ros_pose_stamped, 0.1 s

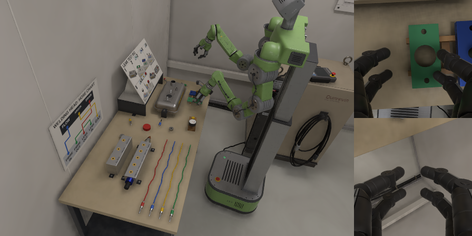R 562 -326 243, 42 -11 -90, 90 -10 43, 22, tips 18 -19 147, 18 19 146, -18 19 146, -18 -19 147. L 452 -30 47, 45 2 -89, 5 -100 0, 65, tips 18 41 147, 18 -40 147, -18 -40 147, -18 40 147. Base. Camera 133 1408 1136, 23 -72 -66, -93 -36 7
right_pose: {position: {x: 0.5623, y: -0.3263, z: 0.2429}, orientation: {x: 0.731, y: 0.645, z: 0.125, w: 0.185}}
right_gripper: {position: 0.0218}
right_thumb: {thumb_x: 0.0184, thumb_y: -0.0190, thumb_z: 0.1466}
right_index: {index_x: 0.0184, index_y: 0.0188, index_z: 0.1463}
right_middle: {middle_x: -0.0184, middle_y: 0.0188, middle_z: 0.1463}
right_ring: {ring_x: -0.0184, ring_y: -0.0189, ring_z: 0.1466}
left_pose: {position: {x: 0.4522, y: -0.0299, z: 0.0473}, orientation: {x: -0.972, y: -0.026, z: -0.233, w: 0.006}}
left_gripper: {position: 0.0647}
left_thumb: {thumb_x: 0.0184, thumb_y: 0.0407, thumb_z: 0.1470}
left_index: {index_x: 0.0184, index_y: -0.0400, index_z: 0.1468}
left_middle: {middle_x: -0.0184, middle_y: -0.0400, middle_z: 0.1468}
left_ring: {ring_x: -0.0184, ring_y: 0.0400, ring_z: 0.1468}
base: {forward: 0.0000, left: 0.0000, turn_left: 0.000}

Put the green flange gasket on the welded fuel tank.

right_pose: {position: {x: 0.5622, y: -0.3266, z: 0.2428}, orientation: {x: 0.731, y: 0.645, z: 0.124, w: 0.185}}
right_gripper: {position: 0.0220}
right_thumb: {thumb_x: 0.0184, thumb_y: -0.0191, thumb_z: 0.1466}
right_index: {index_x: 0.0184, index_y: 0.0193, index_z: 0.1468}
right_middle: {middle_x: -0.0184, middle_y: 0.0193, middle_z: 0.1468}
right_ring: {ring_x: -0.0184, ring_y: -0.0193, ring_z: 0.1468}
left_pose: {position: {x: 0.4557, y: -0.0325, z: 0.0483}, orientation: {x: -0.972, y: -0.030, z: -0.232, w: 0.007}}
left_gripper: {position: 0.0649}
left_thumb: {thumb_x: 0.0184, thumb_y: 0.0406, thumb_z: 0.1470}
left_index: {index_x: 0.0184, index_y: -0.0403, index_z: 0.1469}
left_middle: {middle_x: -0.0184, middle_y: -0.0403, middle_z: 0.1469}
left_ring: {ring_x: -0.0184, ring_y: 0.0404, ring_z: 0.1469}
base: {forward: 0.0002, left: 0.0001, turn_left: 0.000}
